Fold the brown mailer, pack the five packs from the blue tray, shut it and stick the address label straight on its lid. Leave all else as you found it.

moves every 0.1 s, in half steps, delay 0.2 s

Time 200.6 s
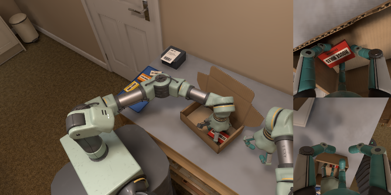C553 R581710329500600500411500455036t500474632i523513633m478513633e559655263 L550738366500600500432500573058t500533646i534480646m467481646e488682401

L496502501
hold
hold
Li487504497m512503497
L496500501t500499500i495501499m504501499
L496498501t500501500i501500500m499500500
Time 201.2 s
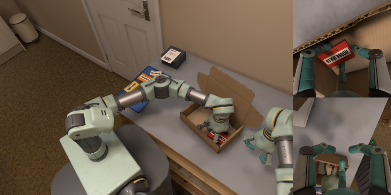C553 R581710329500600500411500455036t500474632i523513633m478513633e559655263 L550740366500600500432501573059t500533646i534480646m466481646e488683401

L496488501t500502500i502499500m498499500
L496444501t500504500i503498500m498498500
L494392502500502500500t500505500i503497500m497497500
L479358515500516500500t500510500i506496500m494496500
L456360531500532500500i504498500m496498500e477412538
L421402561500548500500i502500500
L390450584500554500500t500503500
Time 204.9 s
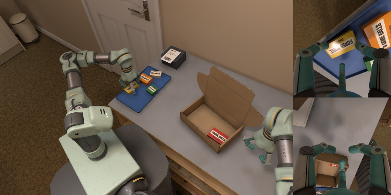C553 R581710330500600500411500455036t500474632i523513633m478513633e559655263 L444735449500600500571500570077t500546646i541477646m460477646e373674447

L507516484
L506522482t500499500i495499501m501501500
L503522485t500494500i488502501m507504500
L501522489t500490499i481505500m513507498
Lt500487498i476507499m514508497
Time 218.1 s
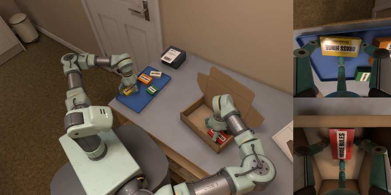C553 R550739368500600499401500488077t500453646i540523647m460523646e559674298 L444739446500600500527500596068t500554648i553468647m493494644e373676447

R499474496 L505456493
R499434496 L506452492
R500392497 L506452492
R499368498 L505452491
R499384498 L504460492
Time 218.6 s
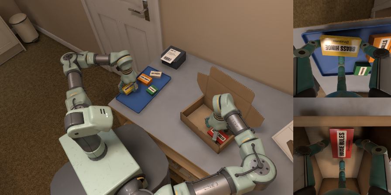C553 R551731367500600499401500488077t500453646i540523647m460523646e559669298 L445732445500600500527500596068t500554648i553468647m493494644e374674447

R497426497
R499466496 L502486496
hold
hold
hold
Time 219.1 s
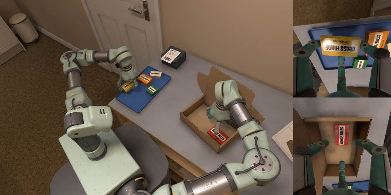C553 R550717368500600499401500488077t500453646i540523647m460523646e558660297 L445727444500600500527500596068t500554648i553468647m493494644e375673448

R518474472t500504499i496498498m504498498 L524464482
R540454445t500510493i489494489m510494489 L550434466e564466517
R566452419503496500500t500512490i490494489m510494489 L580420449e597456523
R577468405501488502500t500512488i490495489m510494489 L595428436e617456522
R582486398500478500500t500508496i499500500m502499500 L607454429e630466519
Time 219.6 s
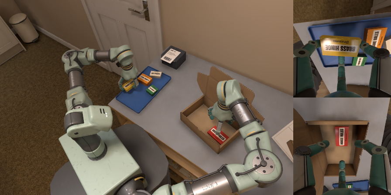C553 R554713363500600499401500488062t500460643i533519641m467519641e558657291 L450721442500600500527500596068t500554648i553468647m493494644e382669450

R583492400500472500500t500502501i496498500m504498500 L613474427500502500500
R581496401500468500500t500497502i498499498m502499498 L615488425
R583496400500466500500t500498497i498499496m502499496 L615492425500504500500
R582498398500464500500t500502495 L616494424
R578498403499466498500t500503497i500500499 L616494424
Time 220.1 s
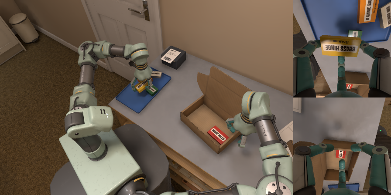C553 R573710341500600500405500469046t500466636i526515634m474515634e559655272 L474714427499600500527500596068t500554648i553468647m493494644e410664452

R555498428499474498500 L616494424499502498500
Rt500501500 L615494425499504498500
R508496485t500501499 L616494427
L614496428
L616496427502502499500
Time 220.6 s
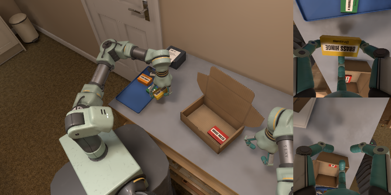C553 R583710328500600500411500454044t500470633i526515633m474515633e559655262 L498713412499600500530501596068t500554648i553468647m493494644e438662446

L615496425502502499500
L615494425
L613494427
L613500427
L609512430
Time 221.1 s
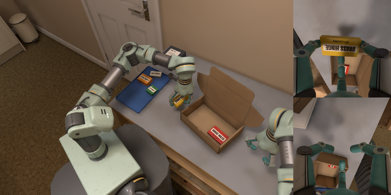C553 R584710328500600500411500454044t500470632i526515633m474515633e559655262 L520713398499600500531500595068t500554648i553468647m493494644e462661432

L588546443
L560582460
L532612479
L512620493
L502596499
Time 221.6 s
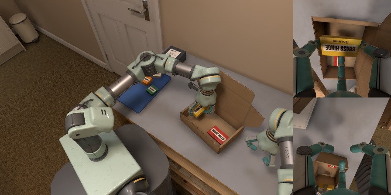C553 R584710328500600500411500454044t500470632i526515633m474515633e559654262 L539722386499600500531500595068t500554648i553468647m493494644e477667418

L497562500
L496534498500502500500
L496522498
hold
hold
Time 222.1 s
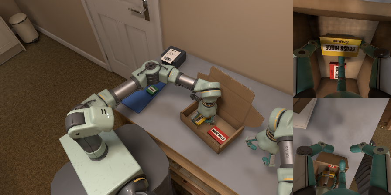C553 R583710328500600500411500454044t500470632i526515633m474515633e559654262 L540739385499600500531500595068t500554648i553468647m493494644e478677418

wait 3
L496498501
R495496504 L495498504
hold
L495498504
hold
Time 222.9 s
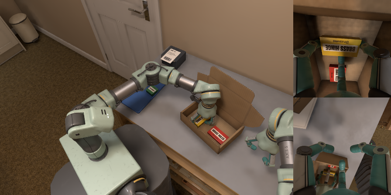C553 R583710329500600500411500454044t500470632i526515633m474515633e559654263 L540740386499600500532500595068t500554648i553468647m493494644e478677418

R496498501
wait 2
Lt500511499i504498500m497498500
hold
Li505497500
Lt500507499m497498500
R497496500 Lt500498499i502500499m496499500
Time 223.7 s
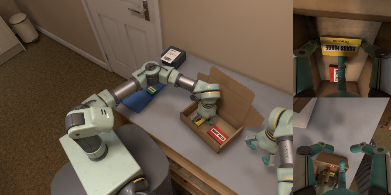C553 R583710329500600500411500454044t500470632i526515633m474515633e559655263 L540740386499600500532500595077t500563648i555466648m491493644e478677418

Lt500495499m494498501
Lt500493499m494499502
Lt500496500i500501500m496499502
Lt500498500
Lm499500501
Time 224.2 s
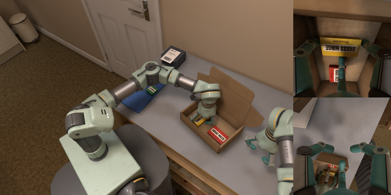C553 R583710329500600500411500454044t500470632i526515633m474515633e559654263 L540740386499600500532500595081t500560646i558466647m485491645e478678418

Lt500499500
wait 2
L497460500
L497420500
L497382500
L494374499
L494404499
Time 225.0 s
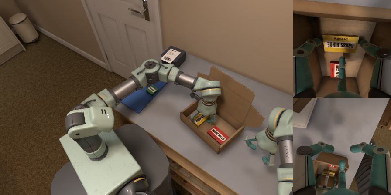C553 R583710329500600500411500454044t500470632i526515633m474515633e559654263 L540728386499600500532500595080t500558647i558466647m483490646e478671418

hold
L497480500
hold
hold
hold
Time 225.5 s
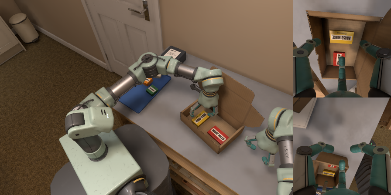C553 R583710329500600500411500454044t500470632i526515633m474515633e559654263 L540718386499600500532500595080t500558647i558466647m483490646e477663417

L464484532499506498500t500497500i490506500m469482500e471500534
L432472565499516498500e439492567
L405474595499538498500t500498500
L394488604500560500500
L392502605500578500500
L392508605500584500500m498499500
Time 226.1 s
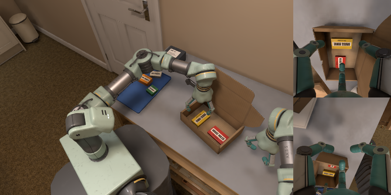C553 R583710329500600500411500454044t500470632i526515633m474515633e559655263 L530715396500600500543500590093t500556647i548472647m455474647e465661430

L392508605500586500500
L392508605501588502500
L392508605501588502500
L392508605500588500500
L392508605498588501500
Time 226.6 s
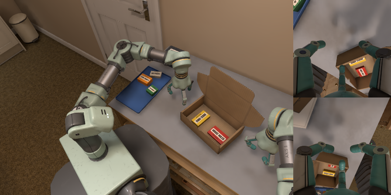C553 R583710329500600500411500454044t500470632i526515633m474515633e559655263 L509717418500600500586500551095t500555647i548472647m452472647e440659444

L392508605500588500500
L392508605500588500500
L394508604500588500500
L394508604501588502500
L394508604501586502500
